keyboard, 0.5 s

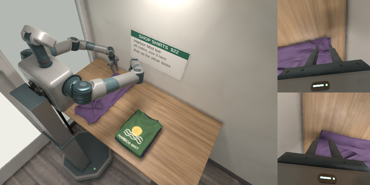R -26 1250 1172, -9 99 9, -55 2 -84, 45. L -207 1248 1292, 13 99 -6, 61 -3 79, 45. Base. Camera 1319, 3 78 63, 100 -4 0

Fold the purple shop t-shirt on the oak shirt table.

R> f1 w1 e1 L> d2 f2 w6 q1
